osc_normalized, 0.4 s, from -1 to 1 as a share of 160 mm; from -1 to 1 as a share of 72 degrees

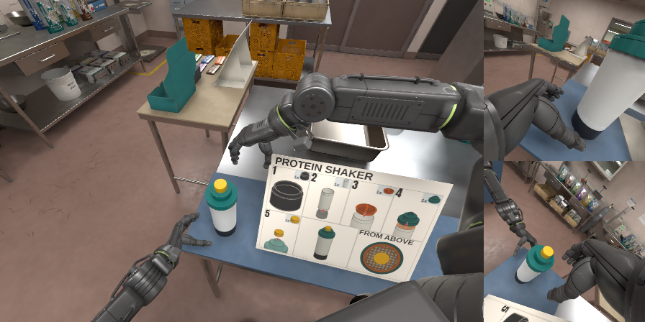R 444 -154 291, -1 5 -100, 50 86 4, 60, tips 12 3 105, 18 75 105, 3 76 106, -10 76 102, -23 77 91. L 434 -4 60, 15 -85 -50, -98 -17 0, 81, tips 12 10 103, 18 -89 104, 3 -90 105, -11 -90 102, -24 -87 86. Base. Camera 128 -26 662, 64 -22 -73, -32 -95 0

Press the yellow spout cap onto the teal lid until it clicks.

[0.000, 0.000, 0.000, 0.000, 0.000, 0.000, -0.49, 0.000, 0.000, 0.000, 0.000, 0.000, 0.000, 0.000, 0.000, 0.000, 0.000, 0.000, 0.000, 0.000, 0.000, 0.000, -0.007, 0.043, 0.000, 0.000, 0.000, 0.000, -1.00, 0.000, 0.000, 0.000, 0.000, 0.000, 0.000, 0.000, 0.000, 0.000, 0.000, 0.000, 0.000, 0.000, 0.000, 0.000, 0.000, 0.000, 0.000]
